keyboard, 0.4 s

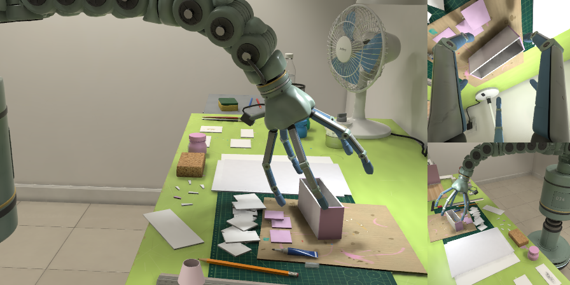R 216 354 930, 50 87 5, 86 -50 8, 169, tips 0 -91 191, 86 -28 191, 53 73 191, -53 73 191, -86 -28 191. Camera 455, 0 29 96, 100 -2 0

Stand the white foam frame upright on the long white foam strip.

> d5 f7 w2
